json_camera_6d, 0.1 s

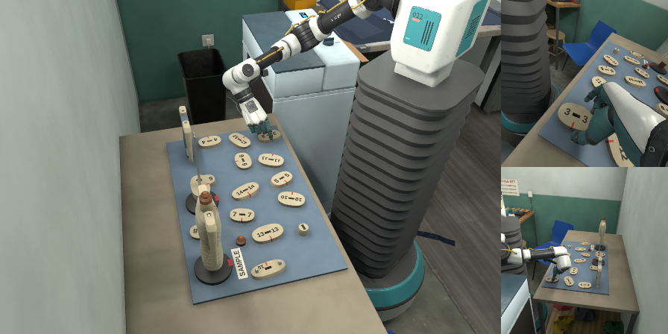R 58 -136 1519, 32 60 73, 36 63 -68, 46, tips 14 5 124, 15 89 125, 6 43 74, -10 41 66, -22 39 60. Base. Camera 979, 0 -73 -68
{"arm": {"position": [0.058, -0.136, 1.519], "rotation": [0.876, -0.482, 0.017, 0.362, 0.634, -0.683], "gripper": 0.046, "thumb": [0.014, 0.005, 0.124], "index": [0.015, 0.089, 0.125], "middle": [0.006, 0.043, 0.074], "ring": [-0.010, 0.041, 0.066], "little": [-0.022, 0.039, 0.060]}, "base": [0.000, 0.000, 0.000]}

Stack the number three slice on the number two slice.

{"arm": {"position": [0.062, -0.126, 1.530], "rotation": [0.873, -0.487, 0.012, 0.362, 0.632, -0.686], "gripper": 0.039, "thumb": [0.014, 0.010, 0.124], "index": [0.015, 0.084, 0.125], "middle": [0.006, 0.043, 0.074], "ring": [-0.010, 0.041, 0.066], "little": [-0.021, 0.039, 0.059]}, "base": [0.000, 0.000, 0.000]}
